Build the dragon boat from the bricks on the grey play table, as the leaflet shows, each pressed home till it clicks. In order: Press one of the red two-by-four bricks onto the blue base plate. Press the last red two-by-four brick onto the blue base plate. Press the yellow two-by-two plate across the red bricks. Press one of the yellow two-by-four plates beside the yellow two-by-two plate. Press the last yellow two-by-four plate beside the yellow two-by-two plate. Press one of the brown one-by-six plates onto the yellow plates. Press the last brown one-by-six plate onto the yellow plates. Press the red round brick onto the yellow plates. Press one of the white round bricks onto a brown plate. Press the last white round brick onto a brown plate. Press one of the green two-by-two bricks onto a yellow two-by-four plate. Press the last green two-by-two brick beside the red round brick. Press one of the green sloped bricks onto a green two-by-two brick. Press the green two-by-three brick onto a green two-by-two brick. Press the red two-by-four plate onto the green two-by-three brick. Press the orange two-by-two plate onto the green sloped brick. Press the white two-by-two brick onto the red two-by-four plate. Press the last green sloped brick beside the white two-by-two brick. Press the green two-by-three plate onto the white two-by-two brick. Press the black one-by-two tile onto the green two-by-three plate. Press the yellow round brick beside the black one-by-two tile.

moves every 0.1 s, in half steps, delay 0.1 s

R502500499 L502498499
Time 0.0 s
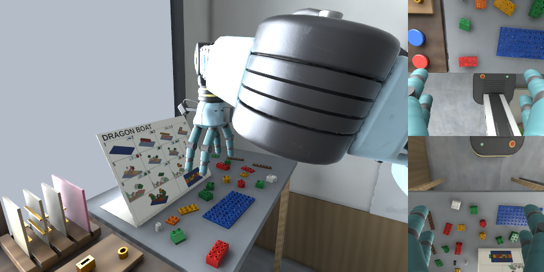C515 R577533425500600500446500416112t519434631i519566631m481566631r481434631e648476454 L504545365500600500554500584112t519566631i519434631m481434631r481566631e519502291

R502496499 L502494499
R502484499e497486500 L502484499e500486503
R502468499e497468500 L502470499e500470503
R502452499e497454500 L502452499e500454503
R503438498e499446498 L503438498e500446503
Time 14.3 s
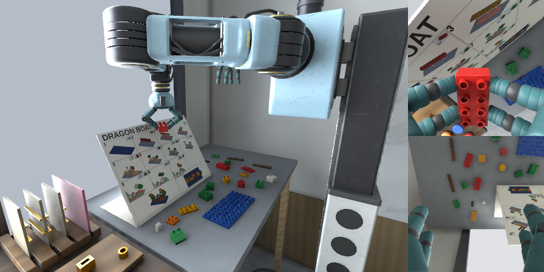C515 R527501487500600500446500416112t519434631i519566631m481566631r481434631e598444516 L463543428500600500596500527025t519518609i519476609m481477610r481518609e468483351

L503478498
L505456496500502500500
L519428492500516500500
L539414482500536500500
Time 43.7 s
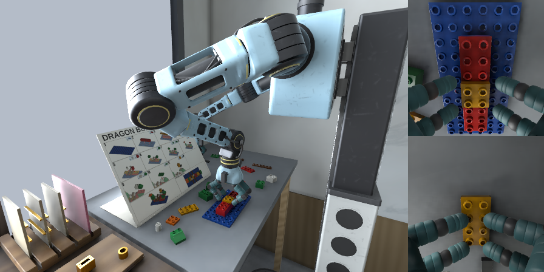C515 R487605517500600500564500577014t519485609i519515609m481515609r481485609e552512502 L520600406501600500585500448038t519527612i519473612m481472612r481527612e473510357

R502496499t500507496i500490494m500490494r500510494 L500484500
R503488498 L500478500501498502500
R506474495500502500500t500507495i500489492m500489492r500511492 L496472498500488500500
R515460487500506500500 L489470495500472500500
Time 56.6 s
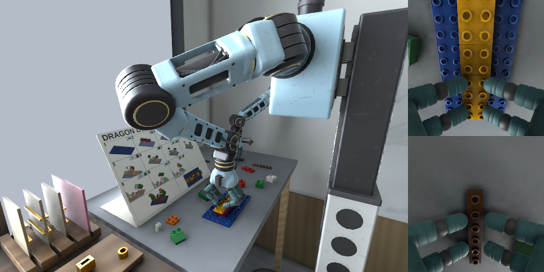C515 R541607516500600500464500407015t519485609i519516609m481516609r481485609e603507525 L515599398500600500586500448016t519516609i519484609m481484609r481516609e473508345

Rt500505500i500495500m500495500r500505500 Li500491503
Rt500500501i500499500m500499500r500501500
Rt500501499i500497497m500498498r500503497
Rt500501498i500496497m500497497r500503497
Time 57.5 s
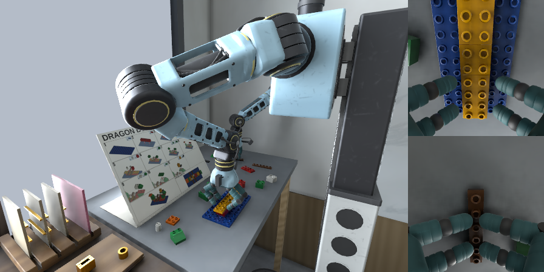C515 R541606516500600500464500407006t519489608i519511608m481511608r481489608e603507525 L515599398500600500586500448038t519527612i519473612m481473612r481527612e473508345

R502474496m500493496r500507496 L493464500
R500456490502494499500t500505497i500492495r500508495 L482454506
R495442462502472499500 L455440513
R485438427500446500500 L424428520
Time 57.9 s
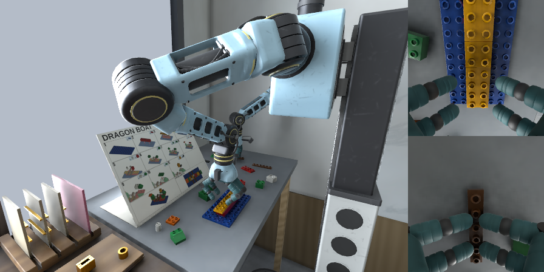C515 R542603516500600500465500406005t519489609i519511609m481511609r481489609e605505525 L514593398500600500586500448038t519527612i519473612m481473612r481527612e473505343

R477452393500420500500e468496503 L398416526
R473472369499402498500i500492494m500492494 L386410530
R470488356500390500500 L383408532e498434477
R471492351500388500500 L381408534
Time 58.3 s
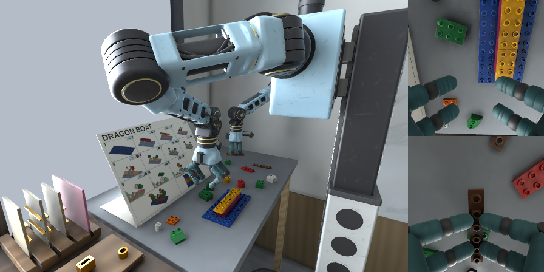C515 R538595501500600500504500400005t519490609i519511609m481511609r481490609e601504526 L499580402500600500586500448038t519527612i519473612m481473612r481527612e472494337

R471494351500386500500 L386408533
R471494351500388500500 L392412531
R471494351499388498500e385526460 L411428524
R471492351499388498500e379522449 L434446518
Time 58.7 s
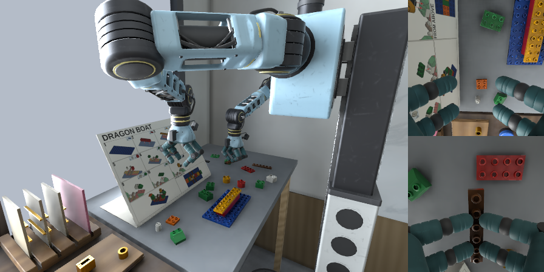C515 R533594476500600501565501424005t519490609i519511609m481511609r481490609e586509522 L479565408501600500586499448038t519527612i519473612m481473612r481527612e472486335

R473494352500386500500e376516437 L463468510
R471494351498386501500
R473492352498388501500
R473492352497388500500
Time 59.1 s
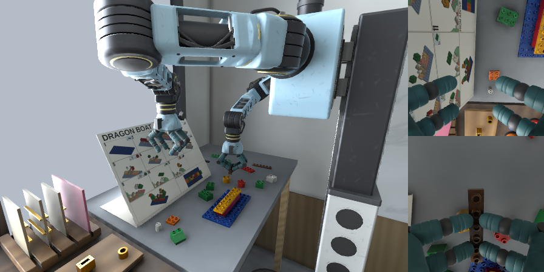C515 R528593451500600501598500481005t519490609i519511609m481511609r481490609e565513512 L470558410501600500586499448038t519527612i519473612m481473612r481527612e472483336

R473492352498388501500
R473494352498388501500
R473494357498392501500
R475494365498398501500
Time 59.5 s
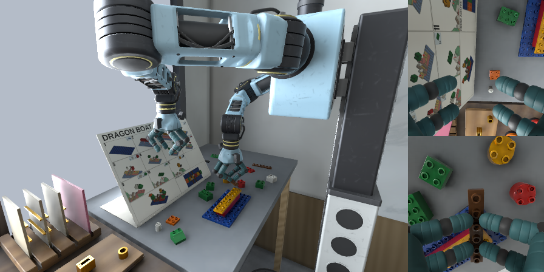C515 R523592426500600501589499545005t519490609i519511609m481511609r481490609e547514494 L470558410500600500586500448038t519527612i519473612m481473612r481527612e472483336

R481502395498420501500
R487508428498444501500
R495510462498470501500
hold
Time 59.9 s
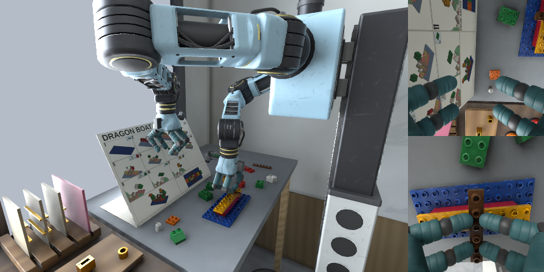C515 R519592408501600501559499581005t519490609i519511609m481511609r481490609e539514476 L470558410500600500586500448038t519527612i519473612m481473612r481527612e472483336

hold
hold
hold
hold
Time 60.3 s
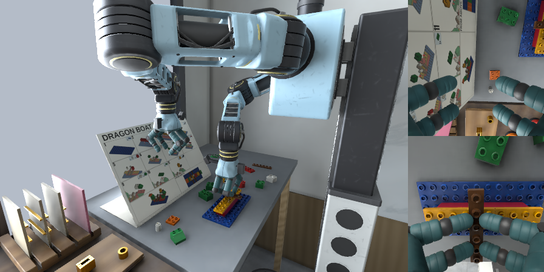C515 R519593404500600500551499586005t519490609i519511609m481511609r481490609e539514474 L470558410500600500586500448038t519527612i519473612m481473612r481527612e472483336

hold
L504498502
R504500502
hold
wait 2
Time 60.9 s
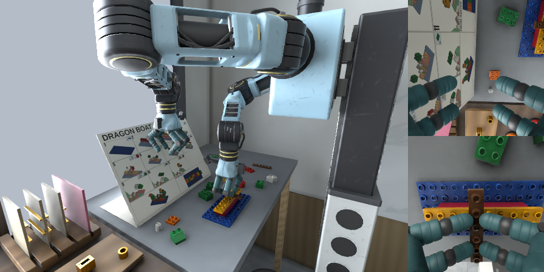C515 R519593404500600500551500586005t519490609i519511609m481511609r481490609e539514474 L470558410500600500586500448038t519527612i519473612m481473612r481527612e472483336

R502506503502500499500
R502514503
R501518502502500499500
R503518500i500491493r500507496
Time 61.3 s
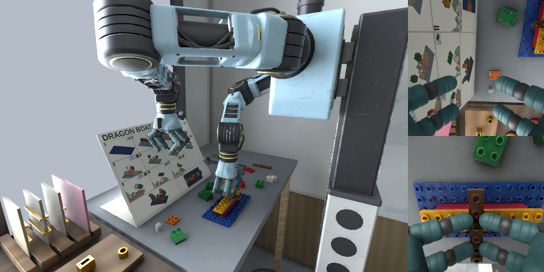C515 R519595405501600501551499586005t519490609i519511609m481511609r481490609e539514474 L470558410500600500586500448038t519527612i519473612m481473612r481527612e472483336

R503516500
R503514500
R503512500
R503512500
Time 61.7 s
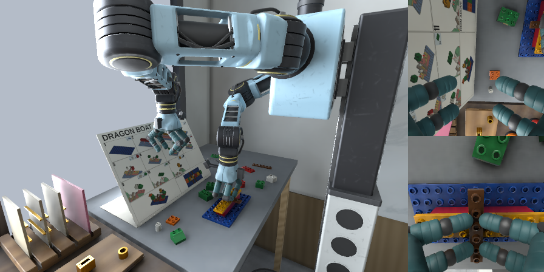C515 R519598405501600501551498586005t519490609i519511609m481511609r481490609e540516473 L470558410500600500586500448038t519527612i519473612m481473612r481527612e472483336

R503512500
R503512500
hold
hold
R503506500
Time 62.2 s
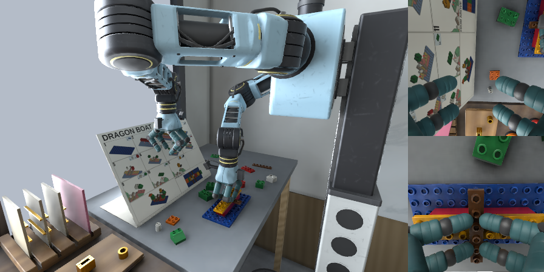C515 R519598405501600501551499586005t519490608i519511609m481511608r481490608e540516472 L470558410500600500586500448038t519527612i519473612m481473612r481527612e472483336

R503502500
R503500500
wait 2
Rt500503498i500493495m500493496r500505497
Rt500501499i500498498m500498498r500502499
Rt500499500i500501500m500501500r500499500
Rt500497500i500504500m500504500r500497500
Rt500494500i500506500m500506500r500494500
Rt500492500i500508500m500507500r500491500
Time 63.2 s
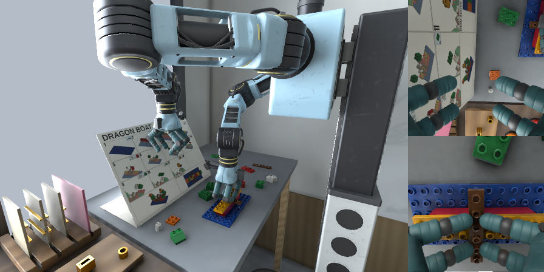C515 R519598405501600501551498586007t519489608i519512608m481512608r481489608e540516472 L470558410500600500586500448038t519527612i519473612m481473612r481527612e472483336

Ri500505500r500493500
Rm500503501
Rt500499501r500499501
R501496502
